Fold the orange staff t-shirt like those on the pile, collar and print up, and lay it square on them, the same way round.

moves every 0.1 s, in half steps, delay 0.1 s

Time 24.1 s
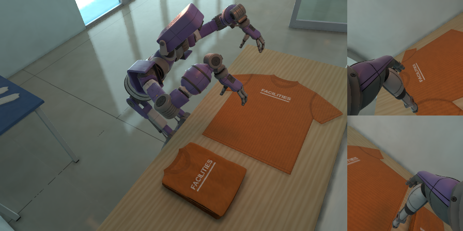C548 R552715466500600500587500450096t515488623i521606624m504606625r487607622e472701443 L593713562500600500413500549096t515512623i521394624m504394625r487393622e557706636

hold
B500502499
B500507498
B501514495
B501520493
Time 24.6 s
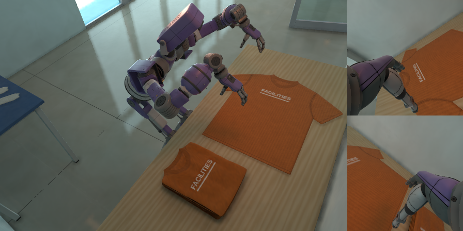C548 R552716466500600500587500450096t515488623i521606624m504606625r487607622e473701444 L594713563500600500413500550096t515512623i521394624m504394625r487393622e558706636

B501526491
B502530490
B502533488
B502535487
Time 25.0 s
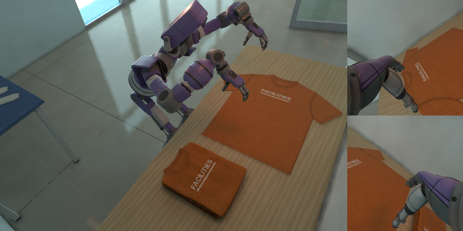C548 R556715475500600500585500447096t515488623i521606624m504606625r487607622e476701455 L601713569500600500415500553096t515512623i521394624m504394625r487393622e568706644

B502534488
B502533489
B501530490
B501526491
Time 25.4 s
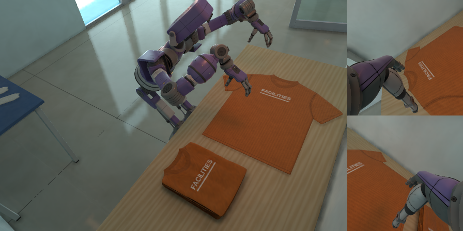C548 R561715482500600500583500445096t515488623i521606624m504606625r487607622e479701463 L608713575500600500417500555096t515512623i521394624m504394625r487393622e577706650

B501520492
B501514495
B500507498
hold
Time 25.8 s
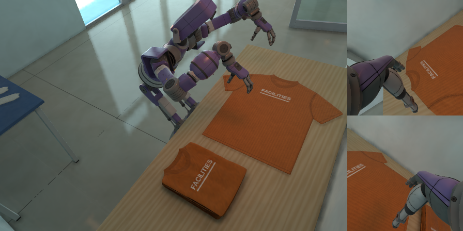C548 R563716487500600500582500443096t515488623i521606624m504606625r487607622e482701470 L613713579500600500418500557096t515512623i521394624m504394625r487393622e583706655

hold
hold
hold
hold
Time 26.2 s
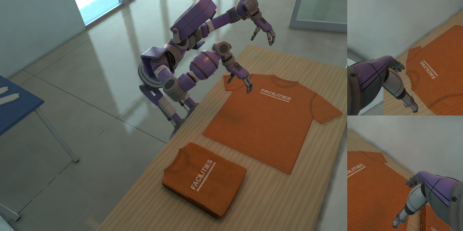C548 R563715486500600500582500443096t515488623i521606624m504606625r487607622e482701471 L612713579500600500418500557096t515512623i521394624m504394625r487393622e584706655

hold
R498502498 L500502500m500501500r500501500
R494508491t500506501i500494501m500494500r500494500 L502508500t500494501i500506501m500506500r500506500
R488516484t500511501i500489501m500488500r500488500 L506518501t500489501i500511501m500512500r500512500
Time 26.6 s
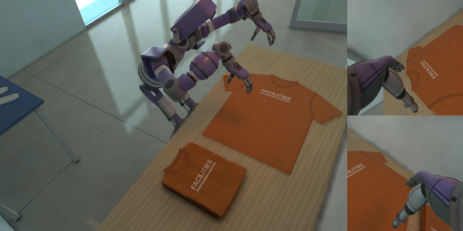C548 R563716486500600500582500443096t515488623i521605624m504606625r487606622e482701471 L613714579500600500418500557096t515512623i521395624m504394625r488394622e584706655

R480526474t500511501i500488501m500488500r500488500 L508528500t500488501i500512501m500512500r500512500
R472536465t500512500i500488500m500488500r500488500 L511538502t500487500i500512500m500512500r500512500
R464546457t500509500i500493500r500494500 L515548501i500507500m500507500r500506500
R461554451t500511500i500495500m500497500r500495500 L516558501t500489500i500505500m500503500r500506500
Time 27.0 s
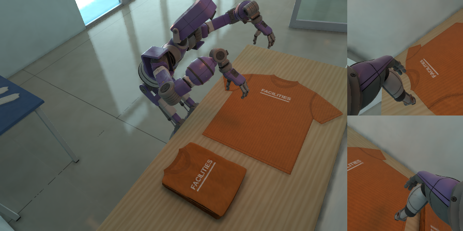C548 R558722480500600500582500443073t515503624i521590626m504591625r488591622e476705468 L615720579500600500418500557072t515497624i521410626m504409625r488409622e583709657

R463556451t500502500i500499500m500498500r500498500 L515560501t500498500i500501500m500502500r500502500
R463558453t500503500i500499500r500495500 L515560501t500496500i500502500r500504500
R464558457t501517499i500490500m500494500 L515560501t501482498i500511499m500507499r500503500
R467556460t500501500i500499500m500498500r500498500 L513558501t500499500i500501500m500502500r500502500
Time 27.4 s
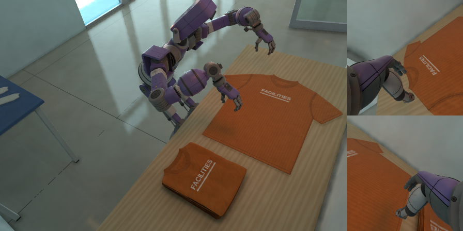C548 R550735470500600500582500443064t515509624i521587626m504588625r488586622e462712466 L618733579500600500418500557062t515490624i521414626m504412625r488413622e581714661

R469556462t500504500i500497500m500497500r500499500 L513558501t500504500i500499500m500502500r500501500
R474554465t499492500i500503500 L511556502i500497500
R475554469 L511558502
R478554472 L508556500e494508510
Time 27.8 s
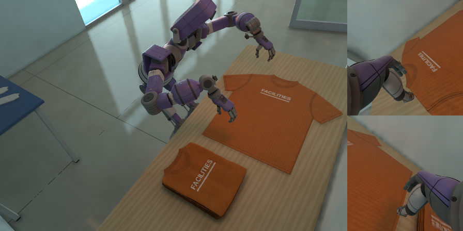C548 R543746462500600500582500443057t515513624i521584626m504585625r488585622e452717466 L620746580500600500418500557059t515490624i521416625m504415625r488415622e580718663

R478556474 L508556500
R483552477t500499500 L509552502
R486552481 L506556501
R489550486 L504552501
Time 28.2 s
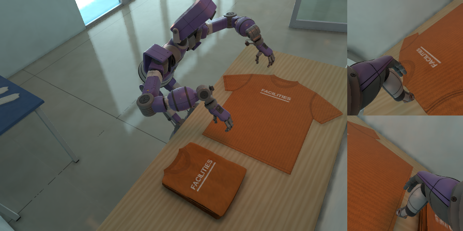C548 R539758457500600500582500443060t515510624i521584626m504584625r488585622e445720467 L622758580500600500418500557060t515491624i521416625m504415625r488415622e579720665

R489552488 L504552501
R492548490 L504550499
R494542493 L502544500
R497534497 L500534500
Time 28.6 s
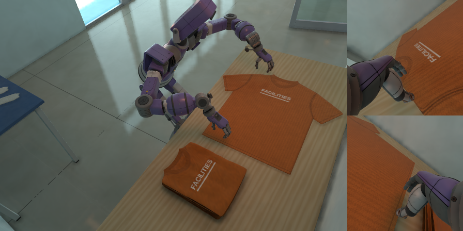C548 R537769454500600500582500443060t515510624i521584626m504584625r488585622e441723468 L623769580500600500418500557060t515491624i521416625m504415625r488415622e578723665

R500526498 L500524500
R500520500 L500518500
L500510500
hold
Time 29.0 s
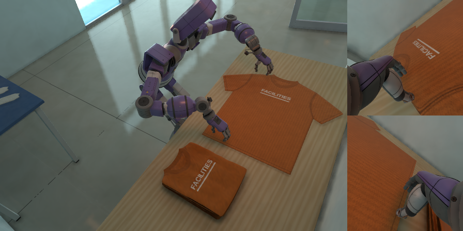C548 R537774454500600500582500443060t515510624i521584626m504584625r488585622e441724468 L623774580500600500418500557060t515491624i521416625m504415625r488415622e578725665

hold
R500508500 L502508502
R502518500 L504518501
R502524500 L505524503
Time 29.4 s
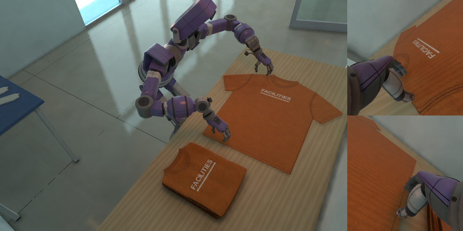C548 R537775454500600500582500443060t515510624i521584626m504584625r488585622e441725468 L623775580500600500418500557060t515491624i521416625m504415625r488415622e578725665

R502524500e504500499 L505524503
R502522498 L504522501
R502518498 L502518500
R500514500 L500514502
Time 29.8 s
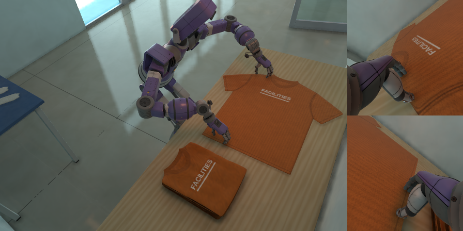C548 R537780454500600500582500443060t515510624i521584626m504584625r488585622e442725468 L624780580500600500418500557060t515491624i521416625m504415625r488415622e578727665

R500510500 L500510502
R500506500 L502506500
R500506500 L502504500
L500502500
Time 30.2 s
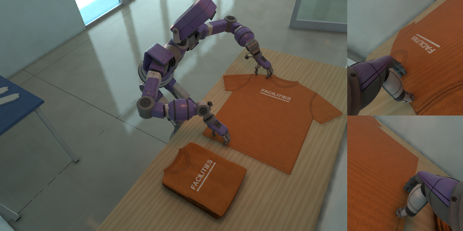C548 R537782454500600500582500443060t515510624i521584626m504584625r488585622e442726468 L625782580500600500418500557059t515491624i521416625m504416625r488415622e578727665

Li500499500
L500502500
hold
Rm500501500
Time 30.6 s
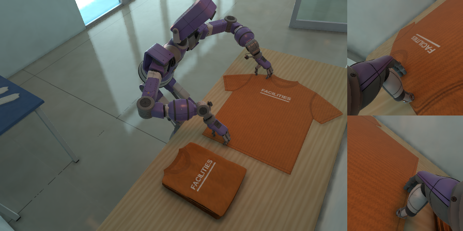C548 R537782454500600500582500443060t515509624i521584626m504584625r488585622e442726468 L625782580500600500418500557060t515491624i521416625m504415625r488415622e578727665

Ri500500499
R500504500t500505500i500496500m500495500r500495500 Lt500494500i500505500m500505500r500505500
R500506500i500495500 L500504500
Ri500495500r500495500 L500506500i500505500r500505500
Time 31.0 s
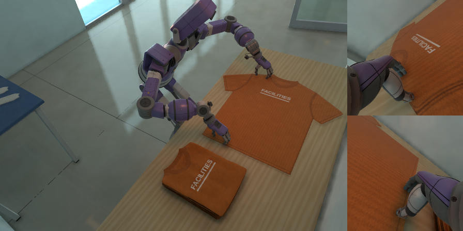C548 R538782454500600500582499443057t515511624i521583625m504582625r488582622e442726468 L625782580500600500418500557055t515488624i521418625m504417625r488417622e578727665

Rt500505500i500495500m500495500r500495500 Lt500496500i500505500m500505500r500505500
Ri500495500m500495500r500495500 Lt500496500i500505500r500505500
Rt500504500i500495500m500495500r500495500 Li500505500m500505500r500505500
Rt500505500i500495500m500495500r500495500 Lt500496500i500505500m500504500r500505500
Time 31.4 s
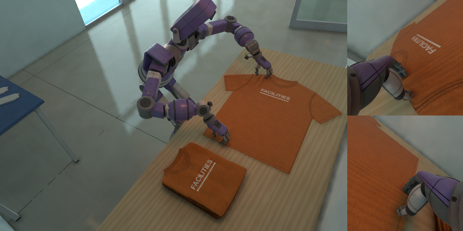C548 R538782454500600500582499443049t515514624i521577625m504577625r488576622e442726468 L625782580500600499418501557047t515484624i521423625m504422625r488424622e578727665

Ri500495500m500495500r500495500 Lt500496500i500505500m500504500r500505500
Rt500505500i500495500m500495500r500495500 Lt500496500i500505500m500504500r500505500
Rt500505500i500495500m500496500r500495500 Lt500496500i500505500m500504500r500505500
Rt500505500i500495500m500496500r500495500 Lt500496500i500505500m500504500r500505500
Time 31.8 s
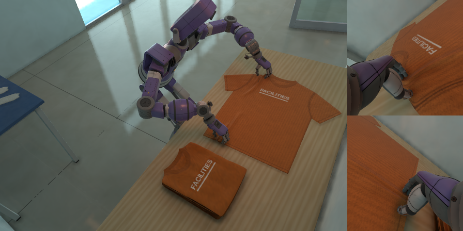C548 R538782454500600500582500443040t515517624i521572626m504572625r488570622e442726468 L625782580500600499418500557039t515481624i521427625m504427625r488430622e578727665

Rt500505500i500494500m500496500r500495500 Lt500495500i500505500m500504500r500505500
Rt500506500i500494500m500496500r500495500 Lt500495500i500505500m500504500r500505500
Rt500506500i500494500m500496500r500495500 Lt499495500i500505500m500504500r500505500
Rt500506500i500494500m500496501r500495500 Lt499495500i500506500m500504501r500505500
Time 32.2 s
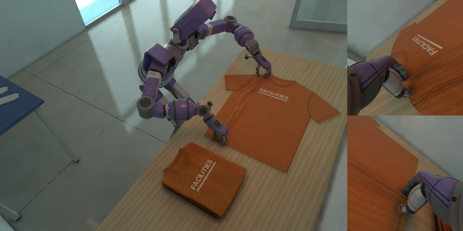C548 R538782454500600500582500443031t515521625i521567626m504567625r488564622e442726468 L625782580500600499418501557031t516477625i521432626m504431625r488436622e578727665

Rt500506500i500493500m500496501r500495500 Lt500494500i500506500m500504501r500505500
Rt500507499i500493499m500495500r500495500 Lt500494500i500506500m500505500r500505500
Rt500507499i500492499m500494499r500495500 Lt500494500i500507500m500506500r500505500
Rt500506500i500493500m500494500r500494500 Lt500494500i500507500m500506500r500505500
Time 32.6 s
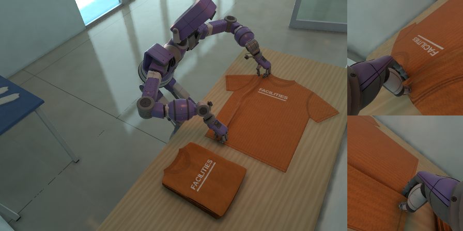C548 R538782454501600500582499443017t515528624i521559626m504560625r488557622e442726468 L625782580500600499418501557018t516471625i521439626m504437625r488443622e578727665

Rt500505500i500494500m500495500r500494500 Lt499494500i500507500m500505500r500505500
Rt500505500i500493499m500495500r500494500 Lt499494499i500508499m500506499r500506500
Rt500506500i500492499m500495500r500494500 Lt499493500i500508499m500506500r500506500
Rt500507500i500493499m500495500 Lt500493500i500508499m500505500r500506500
